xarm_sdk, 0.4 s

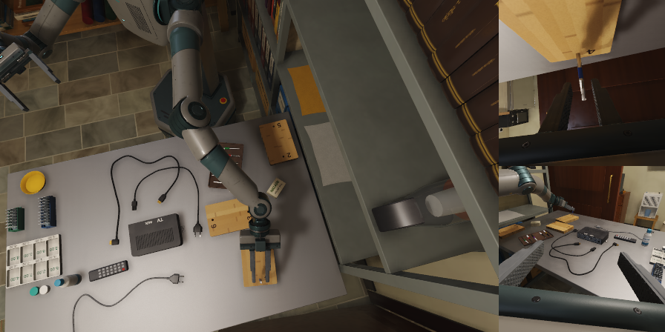R 571 -34 269, 25 94 -23, 95 -28 -13, 128. L 719 903 88, 74 45 -50, -52 85 0, 34. Base. Camera 652 824 1053, -25 -14 -96, -49 87 0
right.set_servo_cartesian([570.8, -34.0, 268.8, -150.3, -74.3, 44.7])
right.set_gripper_position(850)
left.set_servo_cartesian([718.9, 903.4, 87.6, -179.7, 60.1, -148.4])
left.set_gripper_position(223)
base.move(0.0, 0.0, 0.0)

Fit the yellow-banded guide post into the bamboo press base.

right.set_servo_cartesian([570.2, -34.5, 269.1, -150.3, -74.4, 44.7])
left.set_servo_cartesian([703.1, 893.7, 118.6, -178.2, 59.2, -146.1])
